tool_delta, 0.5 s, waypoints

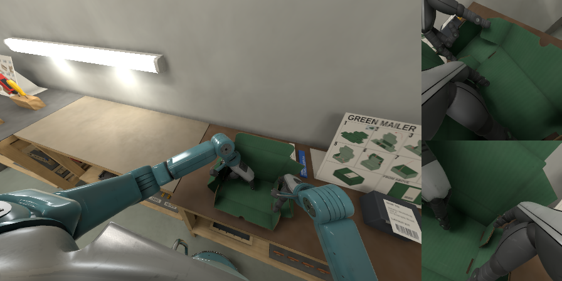R 246 510 209, -17 99 0, 44 7 89, 71, tips 15 -13 123, 15 103 124, 6 43 74. L 123 561 275, -6 100 2, -95 -6 30, 72, tips 15 12 123, 15 -105 124, 7 -44 74. Base. Head 19 47. Camera 587, 0 73 68, 100 0 0

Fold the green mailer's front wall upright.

R500497512505499506485t499499500i501486503m500500500 L511492446508504483483t500489502i500513501m500500500 B500500500
